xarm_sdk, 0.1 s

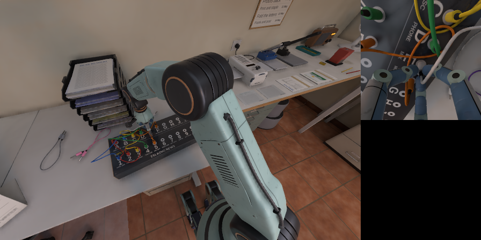R 489 225 829, 0 -1 -100, 100 8 0, 9, tips 0 -13 146, 10 5 145, -11 6 145. Base. Camera 53 184 1393, 58 -21 -79, -34 -94 0
arm.set_servo_cartesian([489.4, 224.7, 828.6, 179.9, 0.3, 94.6])
arm.set_gripper_position(53)
arm.move_thumb(0.0, -13.1, 145.8)
arm.move_index(10.3, 5.5, 145.3)
arm.move_middle(-10.9, 6.2, 145.3)
base.move(0.0, 0.0, 0.0)

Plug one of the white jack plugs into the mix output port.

arm.set_servo_cartesian([489.4, 224.7, 857.6, 180.1, 0.4, 94.6])
arm.set_gripper_position(159)
arm.move_thumb(0.0, -20.7, 146.5)
arm.move_index(19.3, 11.5, 147.3)
arm.move_middle(-18.9, 11.2, 147.3)
base.move(0.0, 0.1, 0.0)
